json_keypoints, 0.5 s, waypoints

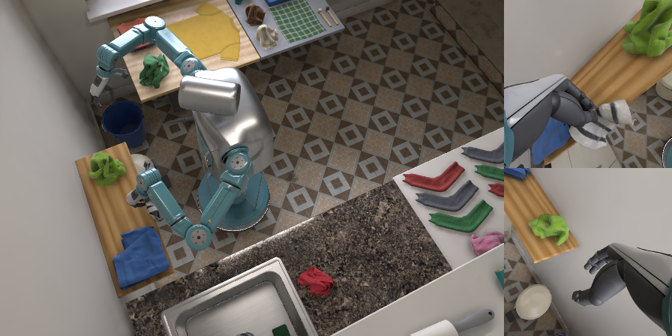R 455 -337 1103, 0 0 -100, 93 38 0, 51, tips 15 14 124, 21 80 126, 4 80 125. L 453 146 1032, -20 -1 -98, -98 -2 20, 0, tips 13 -35 125, 22 -48 125, 4 -49 127. Base. Camera 296 772 2539, -19 -35 -92, -91 41 3
{"right": {"points": [454.9, -336.8, 1223.1, 421.7, -350.4, 1103.2, 487.9, -323.5, 1103.0], "thumb": [15.2, 13.6, 124.2], "index": [20.7, 79.9, 125.6], "middle": [4.1, 80.2, 125.1]}, "left": {"points": [477.2, 147.2, 1149.7, 443.6, 146.3, 1034.1, 463.2, 146.6, 1030.1], "thumb": [13.4, -35.4, 124.6], "index": [21.5, -47.8, 124.8], "middle": [4.0, -49.4, 126.5]}, "base": [0.0, 0.0, 0.000]}

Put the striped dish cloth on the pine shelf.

{"right": {"points": [455.0, -337.0, 1222.8, 421.7, -350.7, 1102.9, 488.1, -323.8, 1102.8], "thumb": [15.3, 13.3, 124.2], "index": [20.6, 80.2, 125.6]}, "left": {"points": [574.0, 144.0, 1087.5, 559.8, 143.3, 967.9, 579.8, 143.6, 967.2], "thumb": [22.8, -83.8, 94.5], "index": [16.8, -16.8, 105.5], "middle": [5.9, -30.7, 114.5]}, "base": [-0.1, 0.1, 0.000]}
